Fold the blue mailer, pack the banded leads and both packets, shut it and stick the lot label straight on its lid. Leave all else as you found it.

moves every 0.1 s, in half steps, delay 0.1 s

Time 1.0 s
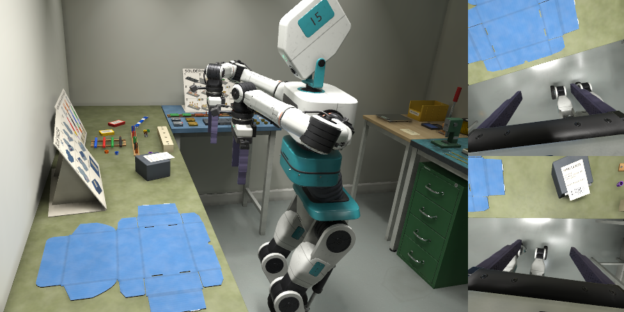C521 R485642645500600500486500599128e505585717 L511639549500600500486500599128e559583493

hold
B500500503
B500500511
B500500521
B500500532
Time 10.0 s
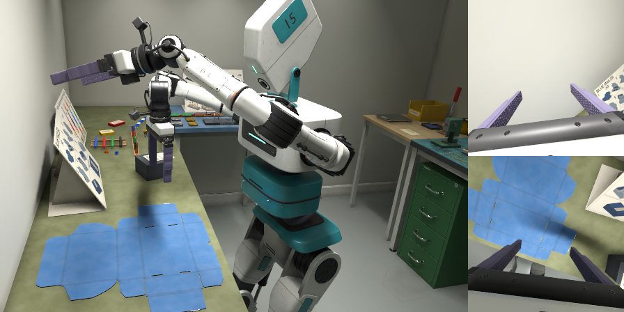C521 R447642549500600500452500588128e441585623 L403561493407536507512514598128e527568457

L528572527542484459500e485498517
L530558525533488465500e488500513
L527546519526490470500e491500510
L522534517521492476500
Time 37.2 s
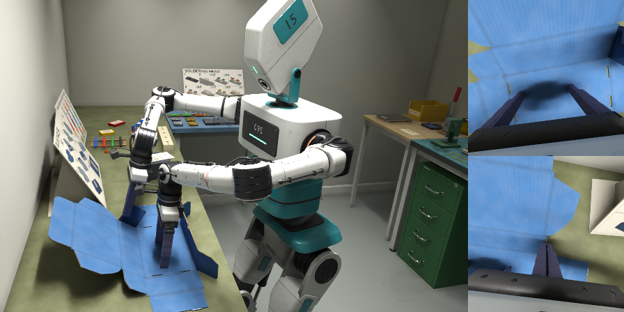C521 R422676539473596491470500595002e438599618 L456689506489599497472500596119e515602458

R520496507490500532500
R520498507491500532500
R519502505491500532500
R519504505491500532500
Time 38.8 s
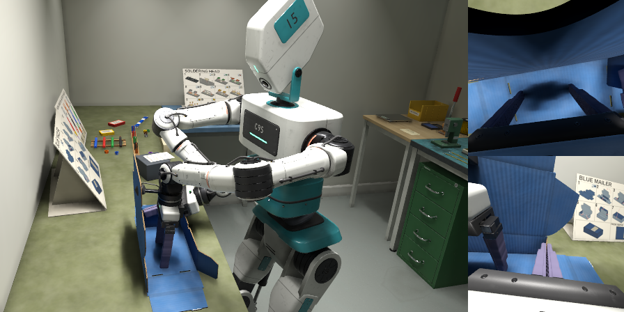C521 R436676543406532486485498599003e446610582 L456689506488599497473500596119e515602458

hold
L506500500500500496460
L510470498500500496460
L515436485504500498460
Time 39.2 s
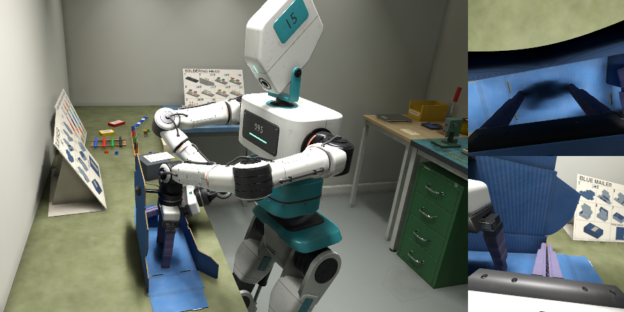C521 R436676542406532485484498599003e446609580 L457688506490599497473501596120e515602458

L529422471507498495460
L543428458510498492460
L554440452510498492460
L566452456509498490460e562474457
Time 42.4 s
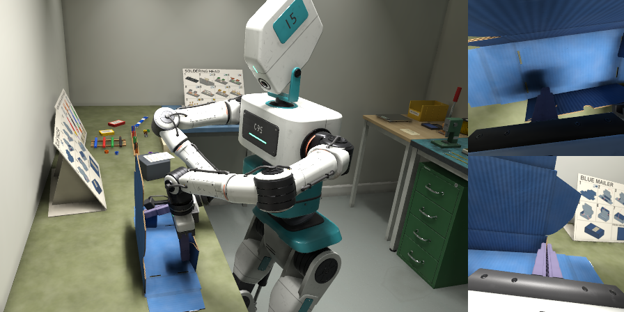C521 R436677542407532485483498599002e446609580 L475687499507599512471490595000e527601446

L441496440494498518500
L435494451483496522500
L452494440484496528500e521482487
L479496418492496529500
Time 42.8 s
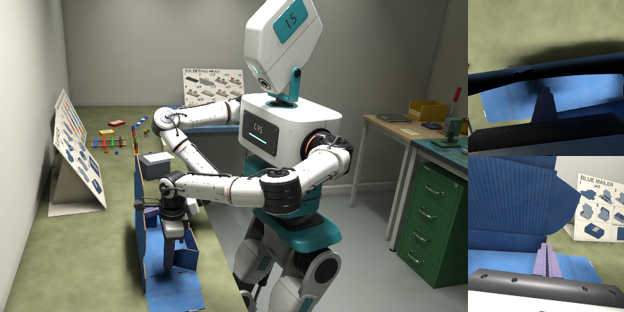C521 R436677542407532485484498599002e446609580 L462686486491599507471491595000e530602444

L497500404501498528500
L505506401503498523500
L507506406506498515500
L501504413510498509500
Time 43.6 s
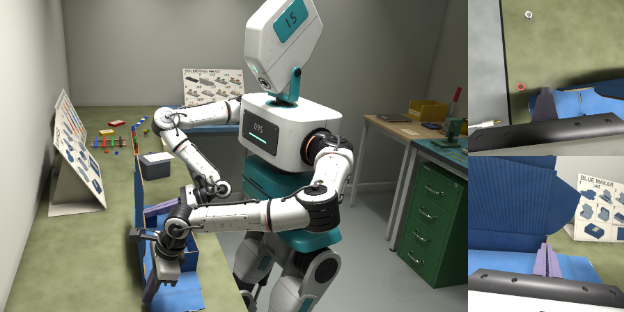C521 R436677542407532485483498599002e446609580 L453686452469594515471475593000e549605435

L438500528524502501500e446526527
L460498549531500507500
L495500550532500509500
L525502540525500509500
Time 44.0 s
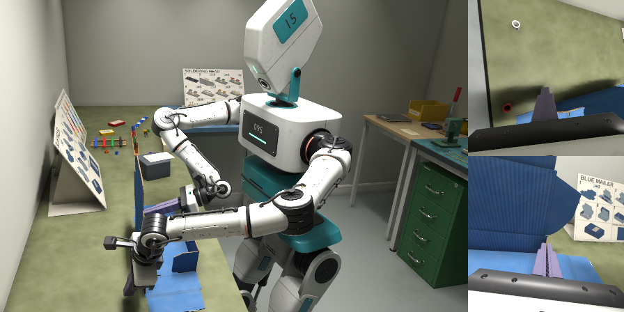C521 R436677542407532485483498599002e446609580 L443686459467588534473457586000e538611440

L547502526510496513500
L560502521495492513500
L563502532481492506500
L558504547472496496500e528456489
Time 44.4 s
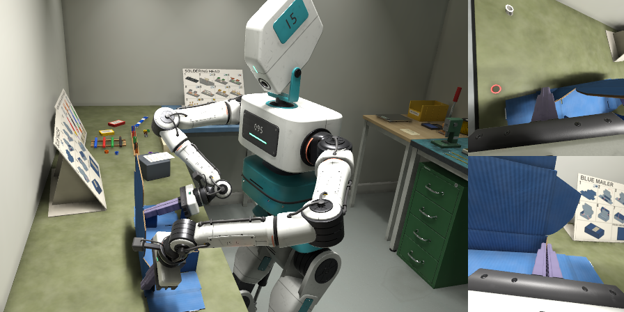C521 R436677542407532485484498599002e446609580 L454686465459584535474452584000e552613434

L540504561471502486500e477458503
L521506567472504479500
L497504571474504478500
L477504570475502480500
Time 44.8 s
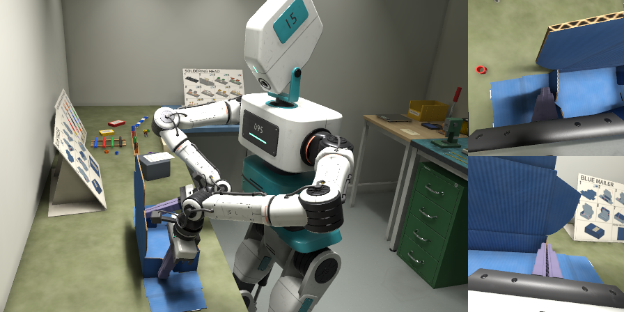C521 R436677542407532485483498599002e446609580 L462686478467593515471475592000e550605434

L459504558478502488500
L451502544485500495500
L468502522493500499500
L488500507
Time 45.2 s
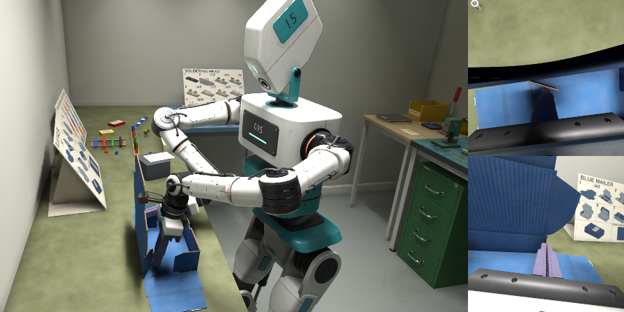C521 R436677542407532485484498599002e446609580 L454686490474597501470491595000e529602445

hold
hold
L497502499
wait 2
L499502503
L500496526500500494500e482490514
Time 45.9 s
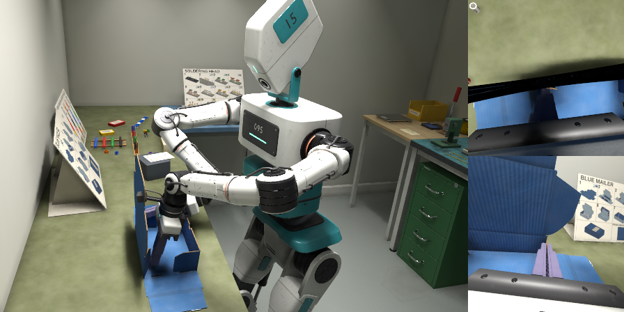C521 R436677542407532485484498599002e446609580 L453686490474597501471491595000e528602446

L504482546499500487500e461482531
L509452542497500482500e464468532
L517426521496502480500e478454524
L527420487498502479500
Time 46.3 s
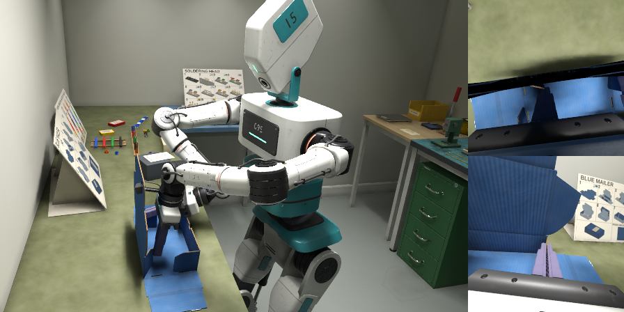C521 R436677542407532485484498599002e446609580 L455681497482598500470495595000e522598451

L535432458499500483500
L540464429501500487500
L541492412503500490500
L541508405503500492500e561506458
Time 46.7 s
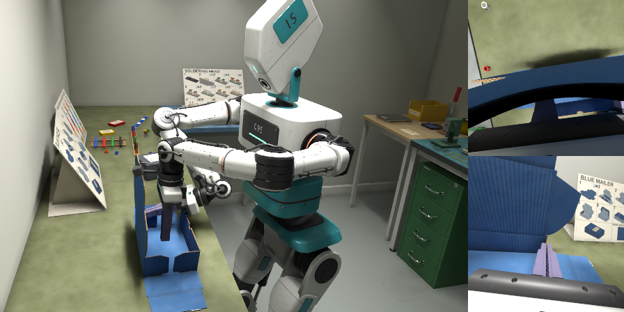C521 R436677542407532485483498599002e446609580 L462667489495600499470500596000e527591448

L539516406503500492500e560508462
L534530410503500497500e556514468
L528546415504500498500
L524552421504500500500
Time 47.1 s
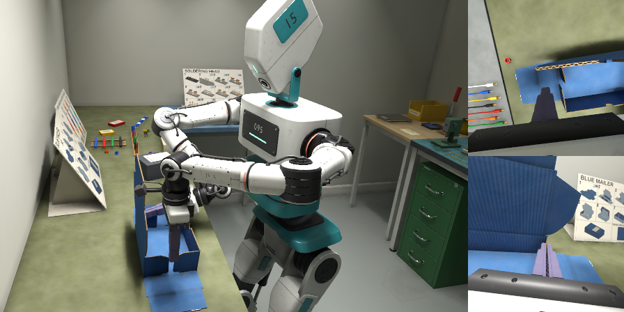C521 R436677542407532485484498599002e446609580 L471670469499600502470498596000e540593439

L519550430505500502500
L513538447
L508524466502500499500
L502512484
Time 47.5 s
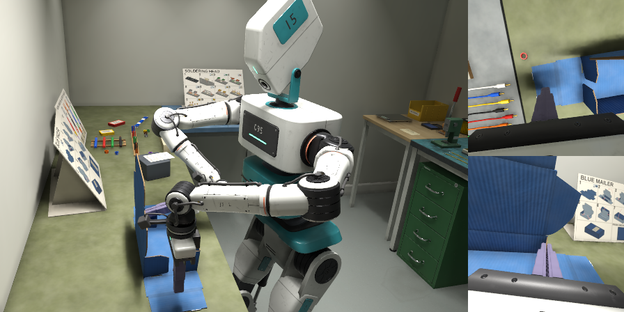C521 R436677542407532485484498599002e446609580 L476680454498600505471494595000e549599435

hold
hold
hold
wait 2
L497502499
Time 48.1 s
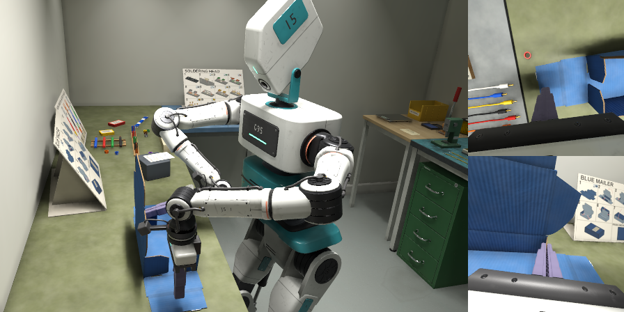C521 R436677542407532485484498599002e446609580 L476681452498600506471494595000e549600435

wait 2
L501504502500498500540
L502508506500498500540
L502516504500498500540
L501522502500500500540
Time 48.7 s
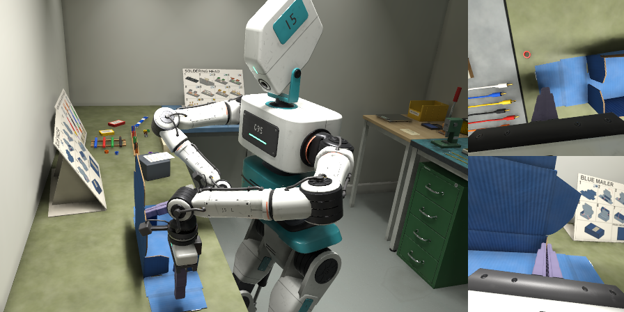C521 R436677542407532485484498599002e446609580 L476682453498600506470494595000e550600434

L500524500500500500540
L496524502500500500540
L496526502500500500522
L497526503
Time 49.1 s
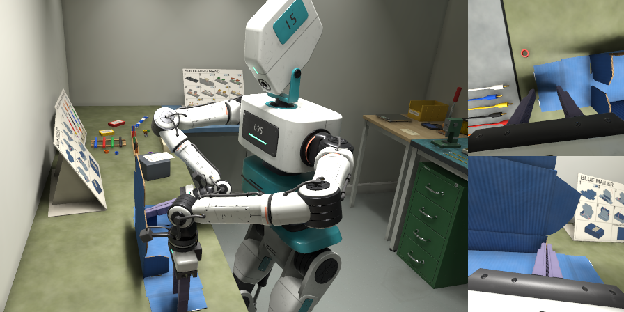C521 R436677542407532485484498599002e446609580 L476687453498600506470494595060e549602434

L495520504e492498501
L494512507e491498504
L494510511
L492510518
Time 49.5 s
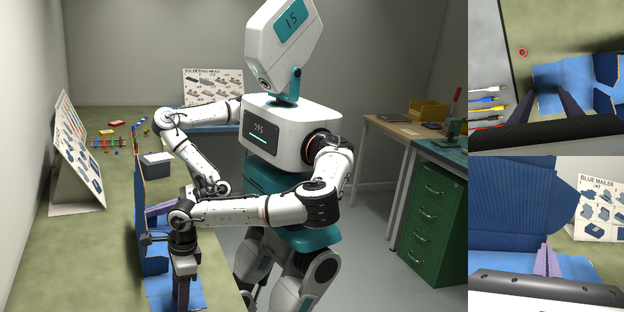C521 R436677542407532485484498599002e446609580 L476690454498600505469495595061e548603435

L492508523
L492506523
L493500516
L493492516
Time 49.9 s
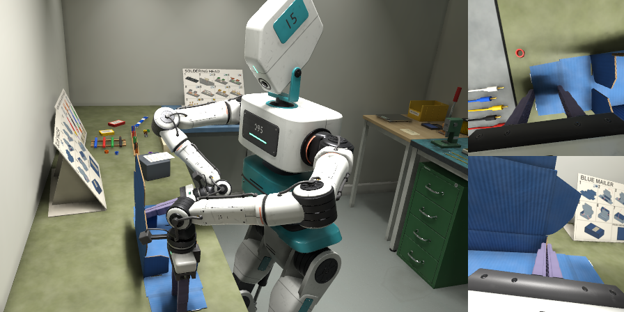C521 R436677542407532485484498599002e446609580 L476690455498600504469496595061e547603435

L493484514
L493476514
R499520498 L492470516
L489466522
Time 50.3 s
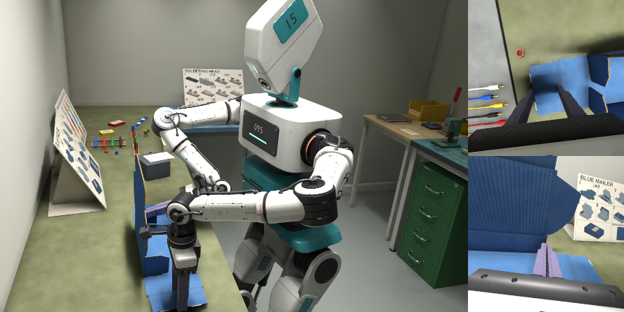C521 R436677542407532486484498599002e446609580 L476686456498600504469496595062e547602435

L487462527
L485462532
L484468539
L485474537e485486506
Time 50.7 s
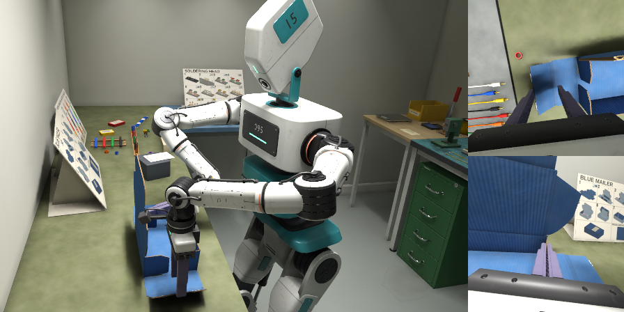C521 R436677542407532486484498599002e446609580 L475678460498600504469496595062e546599436

L493490514e496492502
L502508484e513504495
L508530462e522516491
L512548456e520518492
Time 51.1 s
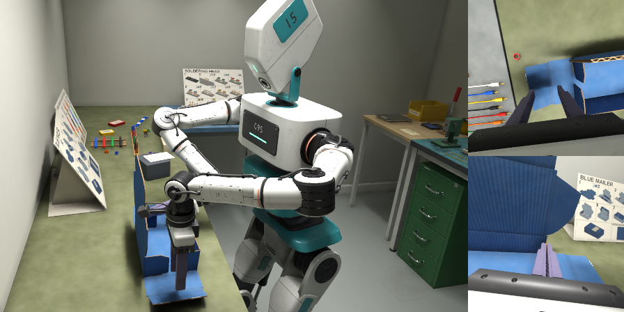C521 R436677542407532485484498599002e446609580 L474677460498600505469495595060e546597436

L509556468
L503552486
L495526509
L488494529500500500500
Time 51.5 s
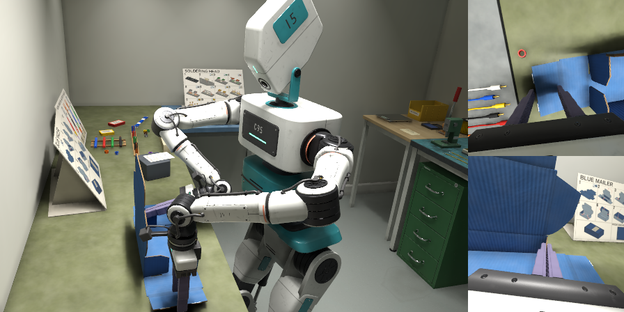C521 R436677542407533486484498599002e446609580 L476688455498600506469494595060e548602435

L486468538
L482458546504500500500
L481466553512502504500
L480484551519502505500
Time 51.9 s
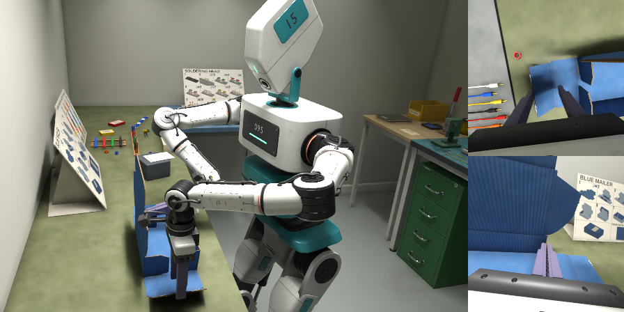C521 R436677542406532486484498599002e446609580 L474680461498600505469494595062e546599436

L488496529515500505500
hold
L499500503
hold
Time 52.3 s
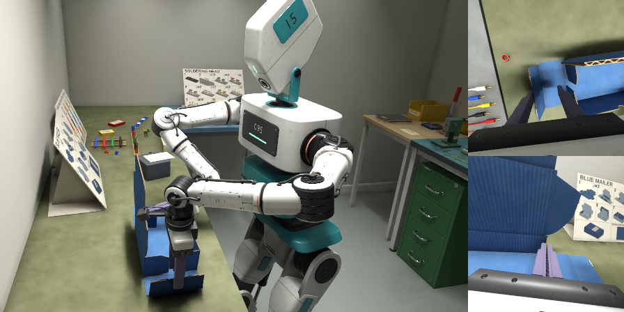C521 R436677542407532486484498599002e446609580 L472678466495599513469486594060e546600436

hold
hold
L501504491503500501460
L504506483505500502460
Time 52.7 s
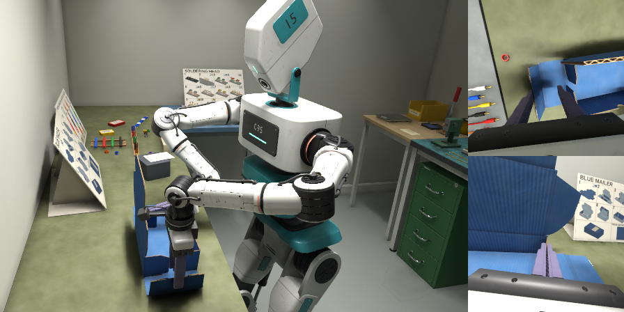C521 R436677542407533486484498599002e446609580 L472678466495599513470486594060e546600436

L505506481507500501460
L503504481507500501500
L502504488
L500504496502500499462
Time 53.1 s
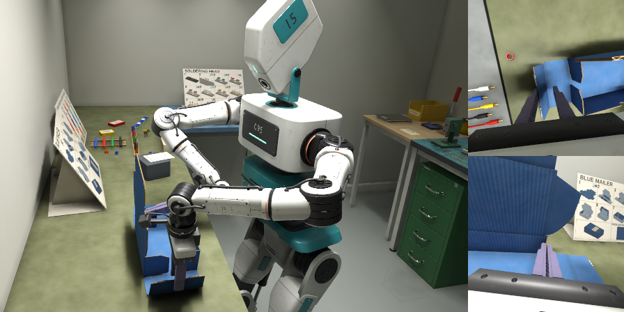C521 R436677542407533486484498599002e446609580 L474679462494598518470481593027e550601434

L498502501
L497502499497500499500
L498496501488500496500
L496488506477500492500e469470513
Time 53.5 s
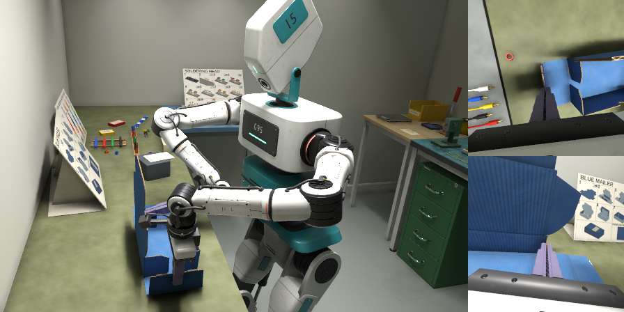C521 R436677542407533485484498599002e446609580 L473679463494598518470481594002e550601434

L495478513469500489500
L492468518465500488500
L489460526465500488500
L486458534467500488500
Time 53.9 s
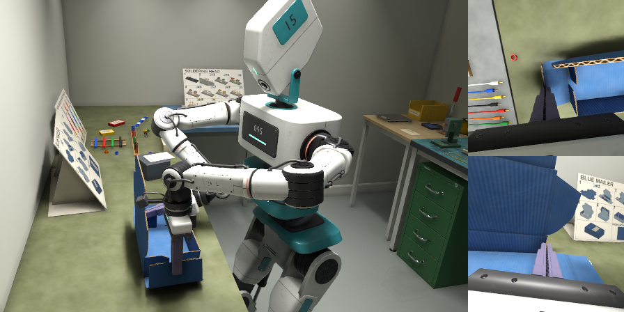C521 R436677542407533485484498599002e446609580 L472673466502600493469507595002e540594439

L484458541469500489500
L483462548475500491500
L482472551482500492500
L482480551487500495500
